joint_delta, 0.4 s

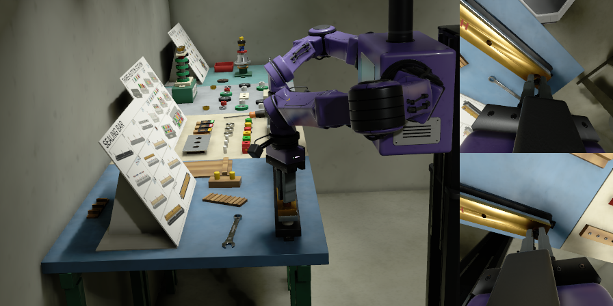R joints 99 72 75 139 -61 -101 70, 345 -217 90, 0 0 -100, 48 -88 0, 12. L joints 115 67 59 137 -61 -93 -56, 352 212 91, 0 0 -100, -48 87 0, 12. Torso joints 709. Base. Camera 400 1592 655, 5 -95 -31, -100 -3 -6

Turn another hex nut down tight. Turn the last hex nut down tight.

R500500499500499500506510 L498496500499498502495515 B500500500
